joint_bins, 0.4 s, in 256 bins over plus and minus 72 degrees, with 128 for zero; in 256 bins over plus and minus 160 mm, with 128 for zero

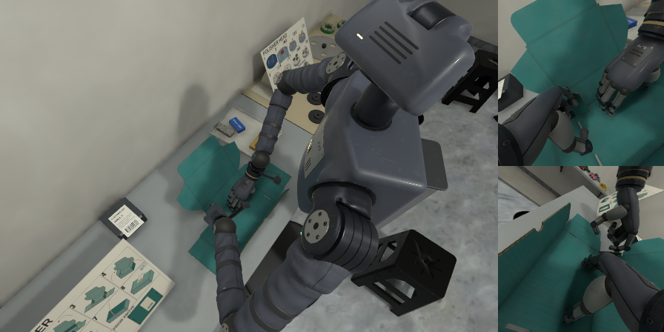R joints 34 39 -103 98 1 -22 45, 284 -61 15, -2 5 -100, 45 89 4, 96, tips 15 -12 123, 21 105 124, 4 106 125, -13 107 122, -28 104 102. L joints 27 38 -81 101 21 -37 48, 343 43 58, -21 -18 -96, -82 56 8, 29, tips 16 -16 107, 16 -77 108, 6 -43 75, -10 -40 66, -21 -39 60. Torso joints 910. Base. Camera 219 408 1077, 7 -52 -85, -97 -23 6

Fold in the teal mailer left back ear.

128 128 128 128 128 128 128 230 129 127 127 128 128 128 129 130 128 128 128 128 128 128 128 128 128 128 128 128 128 128 79 128 128 128 128 128 128 128 128 128 128 128 128 128 128 128 128 128 128 128
